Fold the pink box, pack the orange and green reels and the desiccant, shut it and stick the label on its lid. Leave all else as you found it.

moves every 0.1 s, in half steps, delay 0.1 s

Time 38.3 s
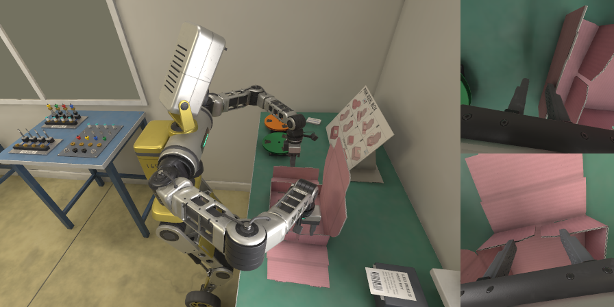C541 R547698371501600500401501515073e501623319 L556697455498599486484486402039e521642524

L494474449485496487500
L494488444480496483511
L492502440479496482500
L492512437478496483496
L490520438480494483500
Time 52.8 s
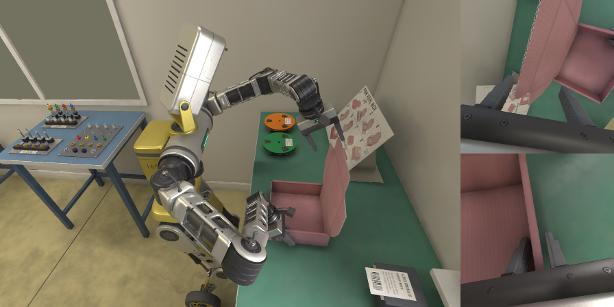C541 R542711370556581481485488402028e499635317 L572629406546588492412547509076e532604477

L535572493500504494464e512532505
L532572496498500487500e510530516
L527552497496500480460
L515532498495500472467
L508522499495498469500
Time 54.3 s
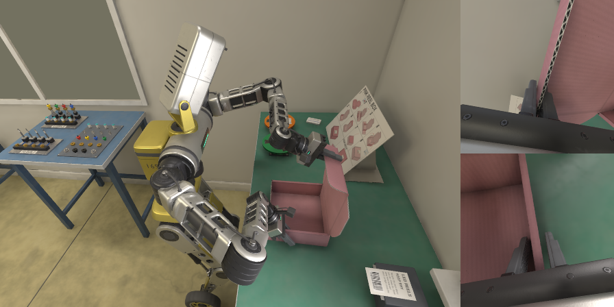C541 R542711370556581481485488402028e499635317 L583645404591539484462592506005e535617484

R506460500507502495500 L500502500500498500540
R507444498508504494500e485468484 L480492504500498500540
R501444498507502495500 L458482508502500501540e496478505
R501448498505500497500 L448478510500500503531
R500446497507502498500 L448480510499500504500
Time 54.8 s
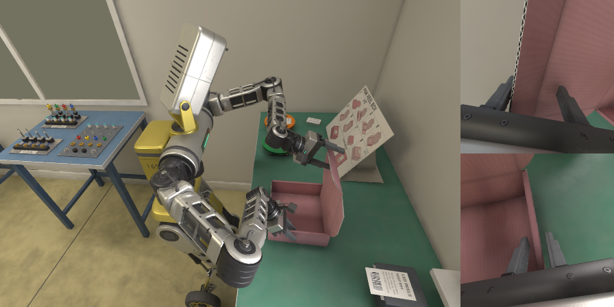C541 R543701371558580486484494401028e496629313 L579644405591539485461592507083e535615485

R497432482511514499500 L449484516498500511500
R495418463517526502500 L451492526495502517500
R497420446520530502500 L460510545494504522500
R503432430520532502512 L473532561492506525500
R509450417523532501500 L486546565489510525500
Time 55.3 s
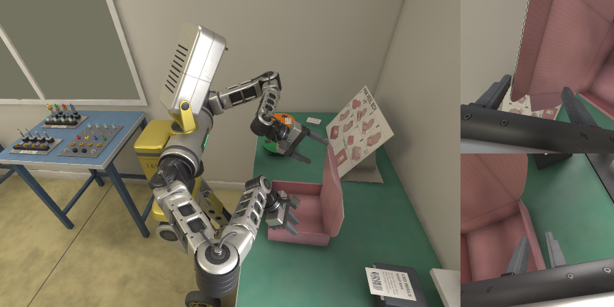C541 R542681363556582488469507405028e484621305 L565641411585550482450587505085e534613492

R513464410523530501521 L494550561487512523500
R514474406520530502500 L496540544488512516500
R515478404520532502520 L496526526489512509500
R516480403521532503500 L498512511493508505500
R516478403521530500520 L499504504e493496508
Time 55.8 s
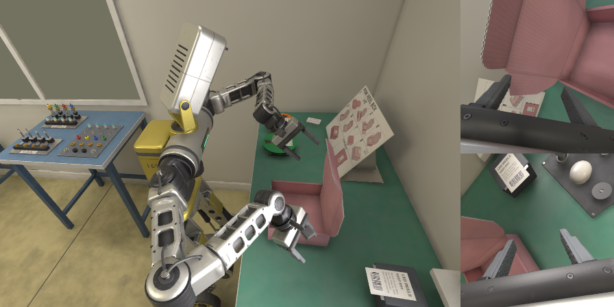C541 R545671339551586489442525422079e463623297 L562652425572561467436577502085e527622515

R515478404521530500500
R513480410520530502500
R508488446511518502500
R505496483
R501500498
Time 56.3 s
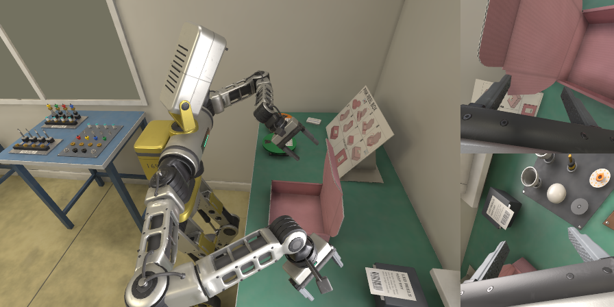C541 R549666316547588493425536445099e455625296 L562652426571561466436577502085e526622517

hold
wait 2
L498500499
R500502503 L498498499
hold
hold
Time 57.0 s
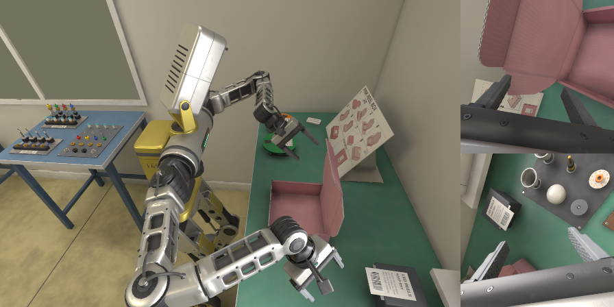C541 R549666316547588492425536445099e455625296 L562652425571561466436577502085e527622516

hold
B498500504
B491500517
B481499535
R499498502 L496498505 B472499549
R499498502 B468499556
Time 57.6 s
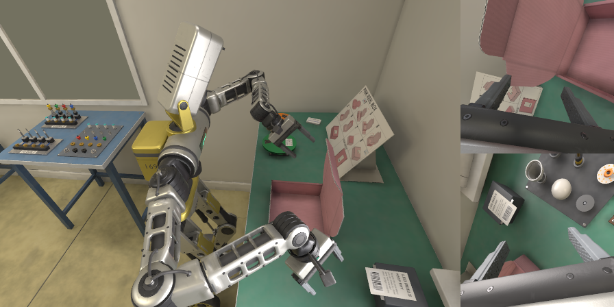C541 R551666322547588495428536441099e458625297 L559652432573561470436576499085e518622521

B470499554
B476499545
B485499529
hold
R500502497 L503502497
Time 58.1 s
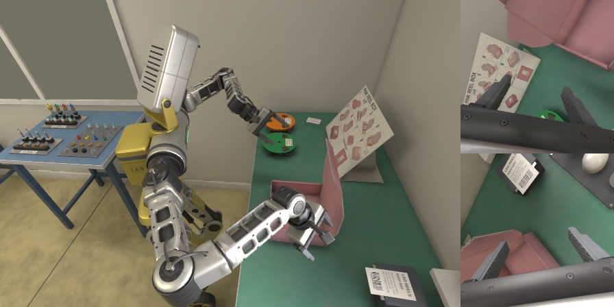C541 R553666344548588503439536429099e467625303 L541652454578561483437577487085e485622534

hold
R500500500
hold
hold
L501522520503494497500
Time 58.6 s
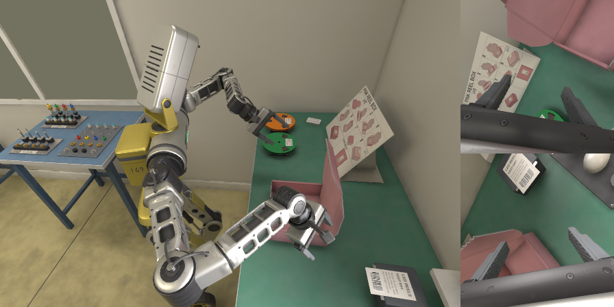C541 R553666343548588503439536429099e467625303 L541652453577561483437577487085e486622534

L501546538505490494500
L502566552507488492500
L504578559507486492495
L503584564508482491500
L499582565509480489484
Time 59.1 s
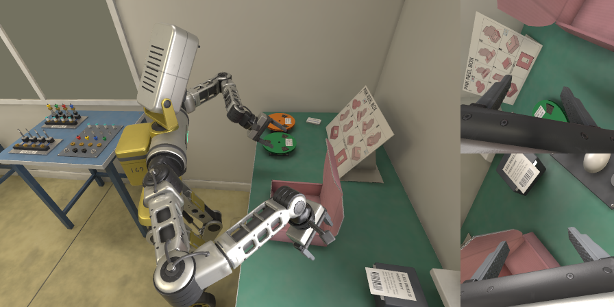C541 R554666343548588503439536429099e467625303 L542665464582557493442580485080e482630538

L489580565512476489500e485542511
L477576565513474488485e489544501
L463570563515474486500e487548499
L452568561513474488495e486550498
L447568557512474486500e486550498
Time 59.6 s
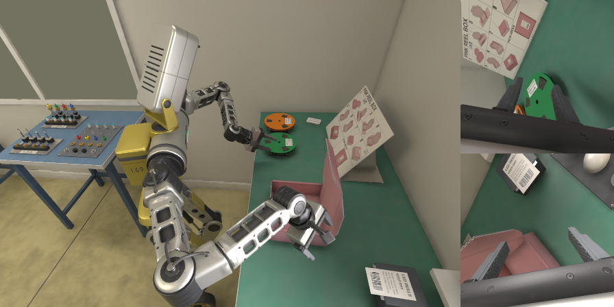C541 R554666343548588503439536429099e467625303 L537687482586547518455588483049e477643541

L451566556511476488500
L468556546511480491500
L482542535509484492500
L493524517504490495500
L499508504501496498500
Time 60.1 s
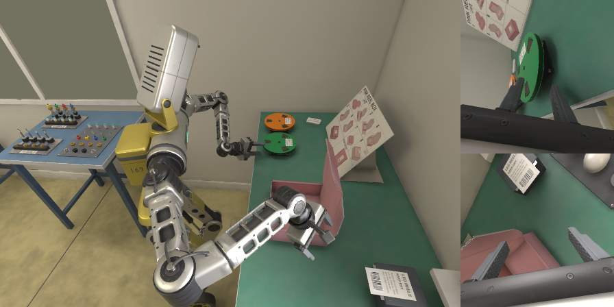C541 R554666343548588503439536429099e467625303 L526703495585535539468593485044e473655539

hold
hold
hold
hold
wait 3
L529502515
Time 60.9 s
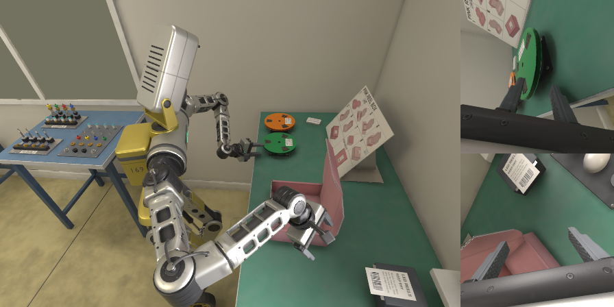C541 R554666343548588503439536429099e467625303 L526704496584535541469594485044e473656539

L556502528
L556502528e505478507
L542500521500500500465
L523498510
L507496504
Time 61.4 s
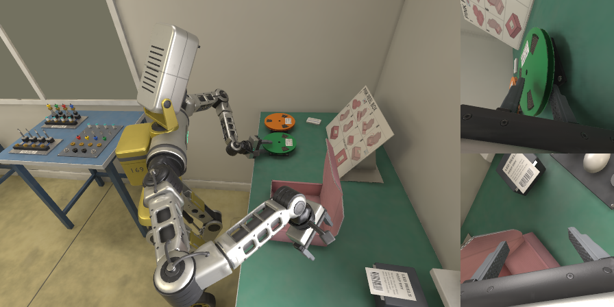C541 R554666343548588503439536429099e467625303 L538704501584535541469594485026e474652540

L500496500
L497498500
L497490500
L499480502
L499472502
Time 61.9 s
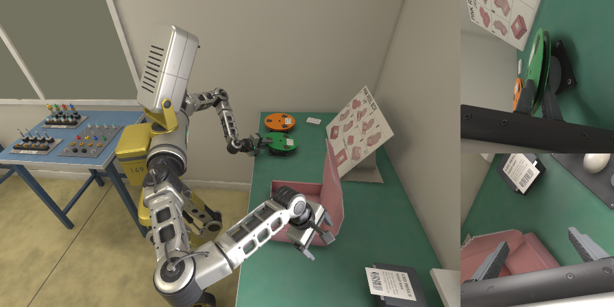C541 R554666343548588503439536429099e467625303 L539700502585532541471595486015e474651541

L498462499
L498452499
L500446500
L500462500500500500497
hold
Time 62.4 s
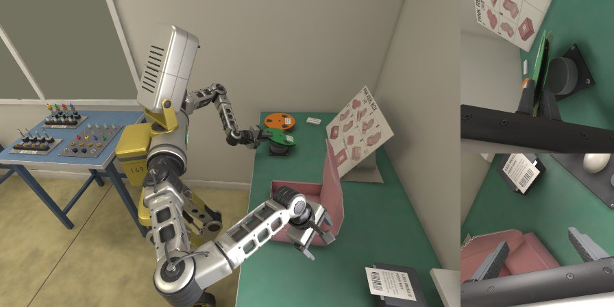C541 R554666343548588503439536429099e467625303 L538689502584535541468594485012e472645544

hold
hold
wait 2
L503482481502508504500e510480498
L506466457502518510500e515472495
L510458429504524514500e526474488
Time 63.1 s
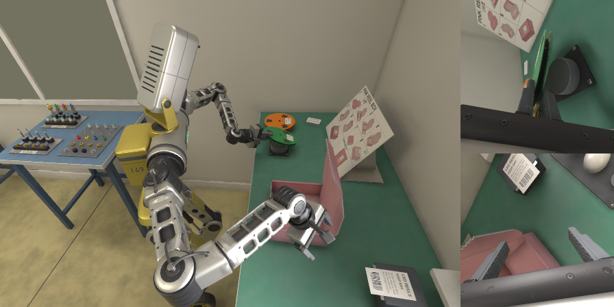C541 R554666344548588503439536429099e467625303 L539687500584537539466593486012e472643544

L513460410502528515500e539478473
L511458403502530513500e543474469
L508458403502532513500
L504458410502532513500
L502460416501534511500
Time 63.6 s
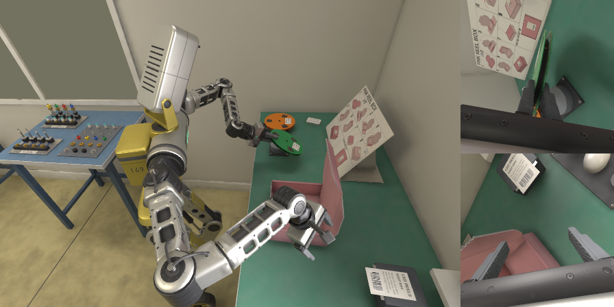C541 R554666343548588503439536429099e467625303 L541676477586549517451587499012e482636537

L499462422501534508500
L498466426501534508500
Re500500500 L497470428501534508500e515470483
L497474428500534506500e515474483
L498484426499534504500e516482479
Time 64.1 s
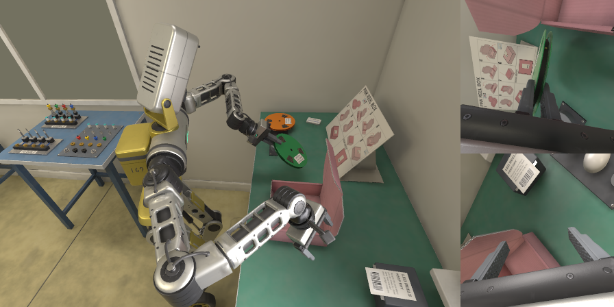C541 R554666343548588503439536429099e467625303 L541667455581558490444581517012e487628532

L499492425497534503500
L502500422497534503500
L503512418496536502500
L506526415496536502500
L510536416494534500500
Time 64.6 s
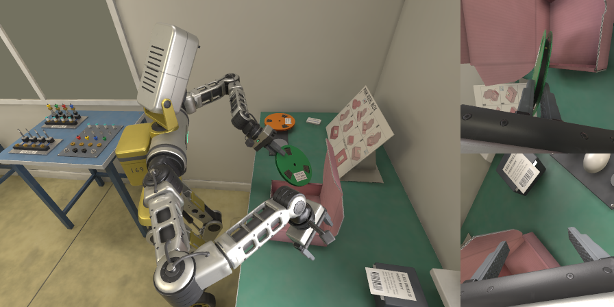C541 R553666343548588503439536429099e467625303 L541666434570561463449579533012e493626525

L513550418496534499500
L512562426494534498500
L512562444494528498500
L510556464494520498500
L509552481497512497500
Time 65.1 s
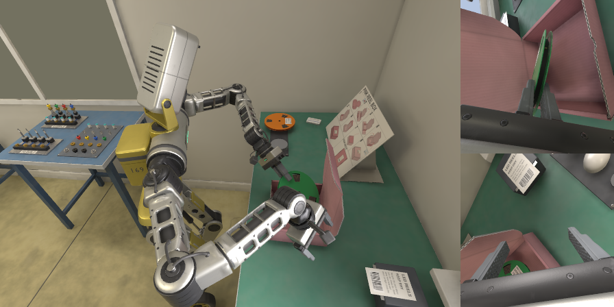C541 R554666343548588503439536429099e467625303 L545680413555558440461581544012e498635515

L506548490
L505536494500500500500
L504522495499500502539
L505506494502500504500
L507496492506498505540
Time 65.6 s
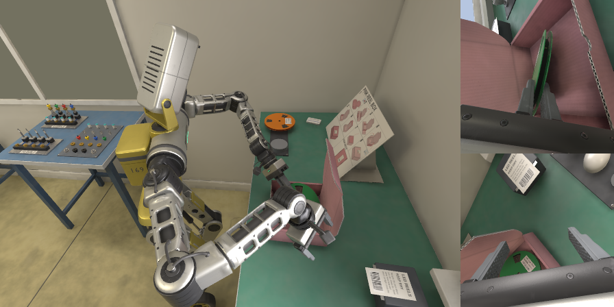C541 R554666343548588503439536429099e467625303 L546690409552557437464582545020e499642512

L509498489513498509534
L511510488518500513540e521442455
L511520488520500517526e519446448
L511526488523500520500e516464442
L507538492525500520500e513482442
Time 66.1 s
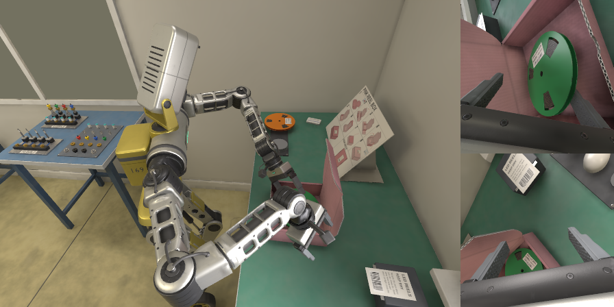C541 R554666343548588503439536429099e467625303 L549692406545570445455571554110e503632502

L503552497525500520500e509494444
L500554500527500521500
L497546503524500521500
L491528508515500513500
L485508517
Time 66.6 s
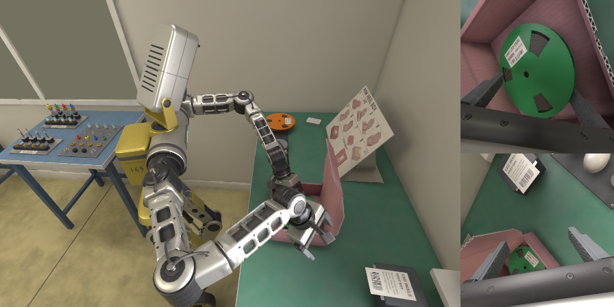C541 R554666343548588503439536429099e467625303 L550705406530589464444546569110e506631487

L487496518
L491494513
hold
hold
L500500500
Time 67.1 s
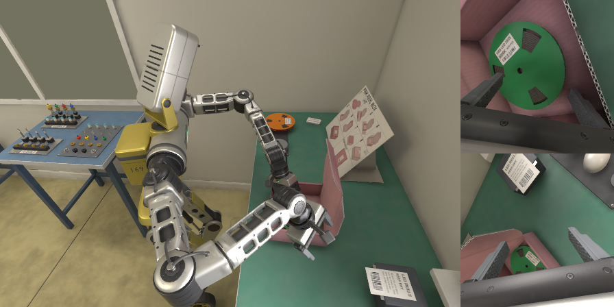C541 R554666343548588503439536429099e467625303 L547705409528590466443544570110e505630489

hold
L499496502
L499476502
L497450503
L497426503e497456513
L498414506e493450520
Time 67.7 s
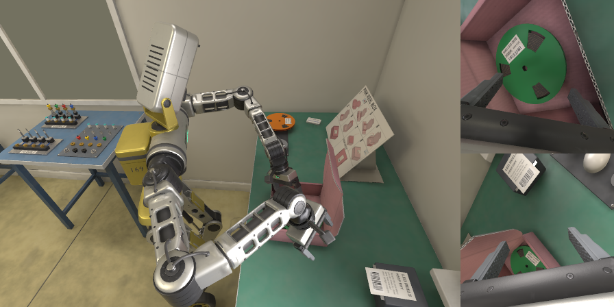C541 R554666343548588503439536429099e467625303 L547698409528590466443544569110e505627491

L495426514491498495500e490460539
L496446529482496490500e486474562
L495456557479488487500e476476585
L491456583482480484500
L489468600485472484500
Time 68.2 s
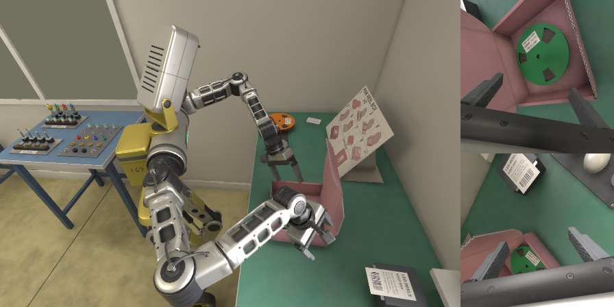C541 R554666343548588503439536429099e467625303 L545680419538582458443557559110e501617504

L490482606489468485494
L493496605493466486500
L494504604495466485483
L494514604495466485500
L494520604496466486490
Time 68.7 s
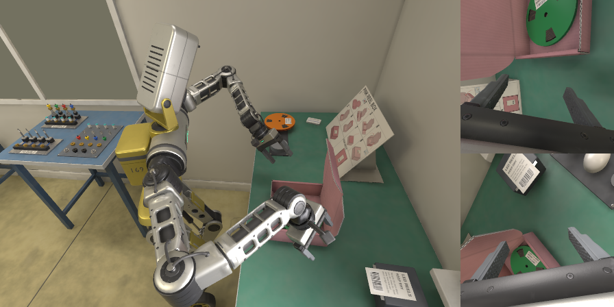C541 R554666343548588503439536429099e467625303 L543677448562571467438570536093e488618530

L493524605496466486500e444536555
L493528605496466486490e440534554
L494530607498466485500e439540548
Re498500499 L493532608498466485491e436540542
R500500500 L491532607496466483500e433538537
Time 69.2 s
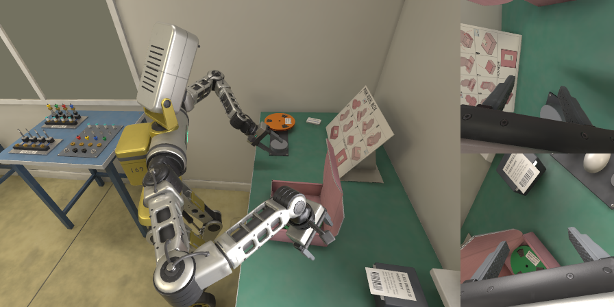C541 R553666343548588503439536429099e467625303 L541685477579560487441580513064e472629546

L492532610497468482491e435532528
L490534608499468483500e439520527
L490532608499468483490
L490530608500468482500
L489530610502470483500
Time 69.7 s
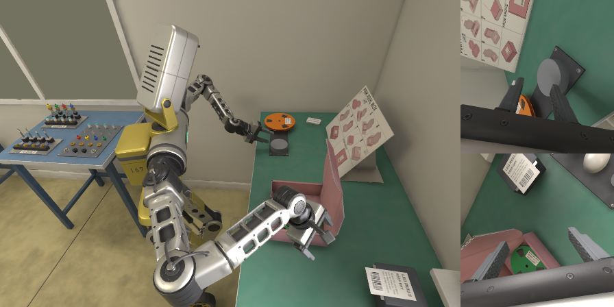C541 R554666343548588503439536429099e467625303 L538694507588547512454588494045e454636554

L489528610503470481500
L490526608504468480500
L491524601506468481500e501508498
L494522588506468484500e515512495
L500514561508472488500
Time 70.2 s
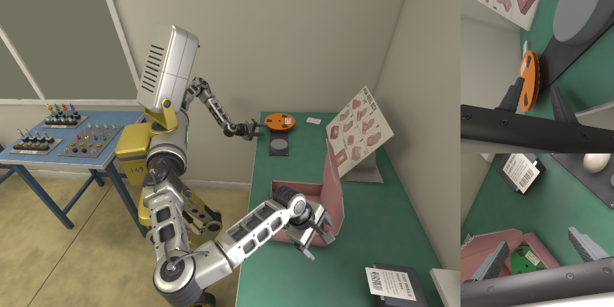C541 R553666343548588503439536429099e467625303 L535701536587530539473595487045e447640555

L500512537507478492500
L501504517504488495500
hold
hold
hold
L528502517
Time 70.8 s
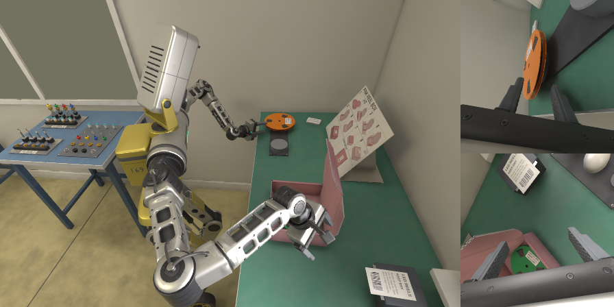C541 R554666343548588503439536429099e467625303 L535703543582523552480597487045e451643554

L553504533
L553502533
L538500523500500500464
L521498513
L507498504
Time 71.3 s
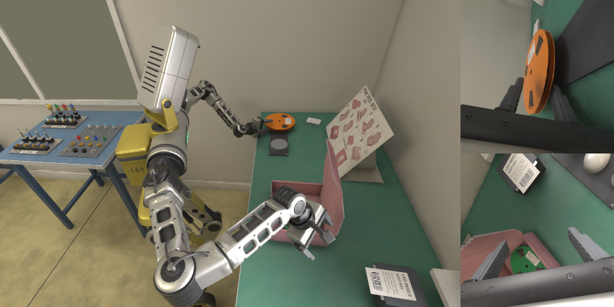C541 R554666343548588503439536429099e467625303 L545703550582523552480597487037e455644553

L500498500
L498500499
L498496499500500503495
L498488499
L497482497497500503500
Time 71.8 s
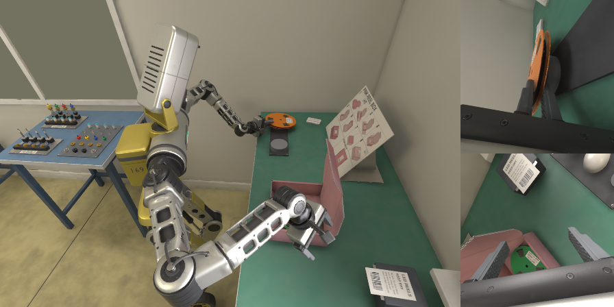C541 R554666343548588503439536429099e467625303 L546702550583522552481598489013e455643553

L498474499497500503504
L500460500
L502446501
L499460502
hold
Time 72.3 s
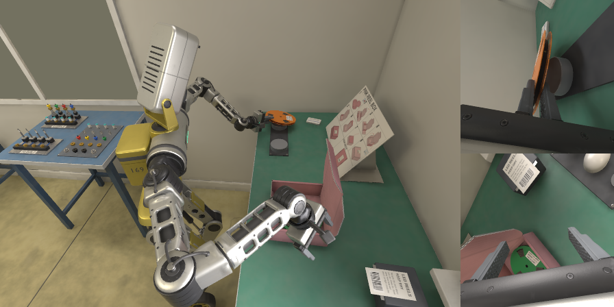C541 R554666343548588503439536429099e467625303 L546693550582525552479597487011e451639555

hold
hold
L503480476503506503500e503490500
L506464447503512508500e504480501
L508462422502520513500
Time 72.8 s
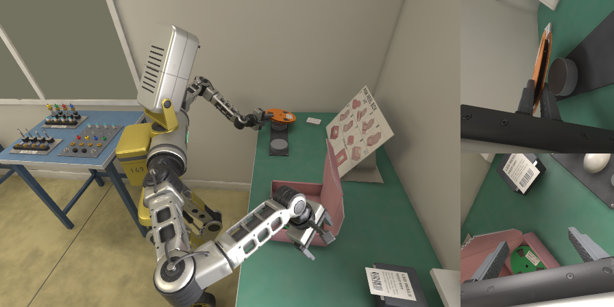C541 R554666344548588503439536429099e467625303 L546690548583525550478597488011e450638555

L505470403502526515500
L502470395502528515500
L500472394501528514500
L497472394501530514500
L496474393501532514500e529482491
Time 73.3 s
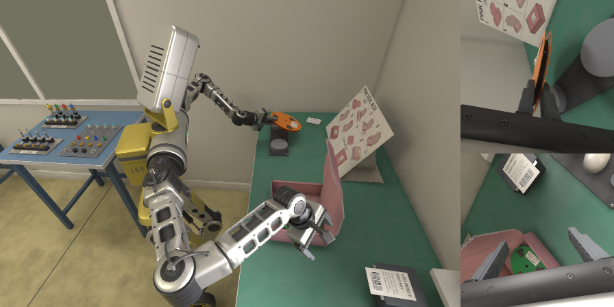C541 R554666343548588503439536429099e467625303 L547681523587537531462592496011e453634554

L494472391501532511500e531480492
L493472393499532510500e533482489
L492474394499534510500e536484486
L489474394501534508500e536478484
L489474394499534507500
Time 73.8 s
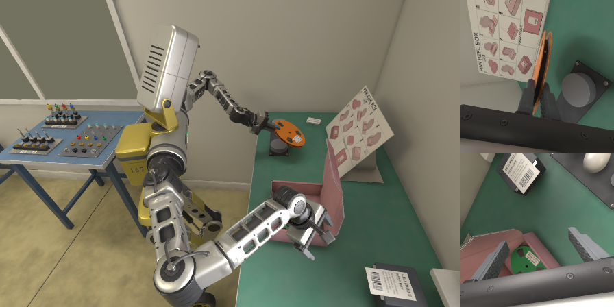C541 R554666343548588503439536429099e467625303 L545674493587549504451587510011e462630551

L489474392499534507500
L490478390499536507500
L492480391498536506500
L492484391496534505500e550480461
L492488391497534503500e551482457
